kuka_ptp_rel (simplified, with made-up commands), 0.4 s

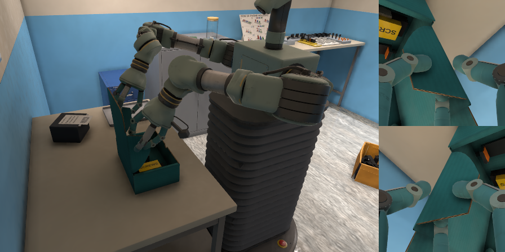R joints 104 33 -92 108 -131 88 115, 579 -87 185, 50 18 -85, -45 89 -8, 29, tips 0 -23 147, 19 11 146, -20 10 147. L joints 111 39 -103 110 -122 77 116, 578 137 184, 50 -17 -85, 44 89 8, 29, tips 0 23 146, 19 -11 147, -20 -11 147. Torso joints 272. Base. Camera 726 757 602, -38 -78 -50, -91 42 3

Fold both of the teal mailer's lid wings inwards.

R: PTP_REL {A1 2.03, A2 3.70, A3 0.58, A4 -1.87, A5 10.24, A6 -4.59, A7 -24.82}
R: GRIP(28.5)
R: SET_middle({middle_x -0.4, middle_y 1.4, middle_z 0.1})
L: PTP_REL {A1 2.21, A2 3.37, A3 0.39, A4 -2.57, A5 10.66, A6 -3.16, A7 -27.43}
L: GRIP(28.7)
